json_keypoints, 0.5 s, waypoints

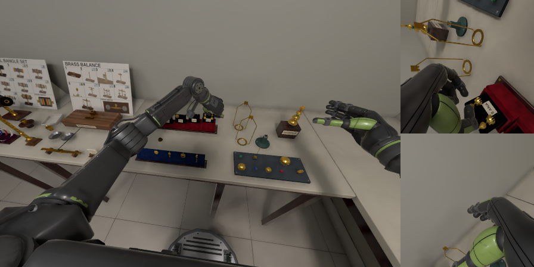R 451 -323 310, 68 70 -20, 72 -70 0, 96, tips 15 -12 123, 21 106 124, 4 106 125, -13 107 122, -28 104 102. L 643 4 114, 51 9 -86, 13 98 18, 7, tips 17 -31 106, 18 -62 108, 6 -43 69, -10 -41 62, -22 -40 56. Base. Camera 102 7 553, 68 8 -73, 11 -99 0
{"right": {"points": [369.4, -406.9, 334.1, 409.9, -282.2, 309.9, 493.0, -363.1, 310.4], "thumb": [14.9, -12.1, 123.1], "index": [21.1, 105.7, 124.2], "middle": [3.9, 106.3, 125.3], "ring": [-12.5, 106.7, 121.6], "little": [-28.1, 104.4, 102.2]}, "left": {"points": [581.8, -7.1, 216.4, 644.6, 16.9, 116.1, 641.2, -9.1, 111.3], "thumb": [17.5, -30.9, 106.2], "index": [18.4, -61.8, 108.0], "middle": [6.3, -43.4, 69.4], "ring": [-9.6, -40.7, 62.3], "little": [-21.8, -40.1, 56.3]}, "base": [0.0, 0.0, 0.000]}

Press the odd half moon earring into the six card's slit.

{"right": {"points": [370.4, -407.3, 333.9, 410.0, -282.3, 309.5, 493.8, -362.5, 310.5], "thumb": [14.9, -12.0, 123.1]}, "left": {"points": [569.7, 21.1, 297.0, 631.3, 45.5, 196.1, 628.0, 19.6, 191.3], "thumb": [17.5, -31.9, 106.2], "index": [17.7, -62.3, 108.0], "middle": [6.3, -43.5, 73.4], "ring": [-9.6, -40.4, 65.3], "little": [-20.7, -39.4, 58.5]}, "base": [-0.3, 0.5, 0.000]}
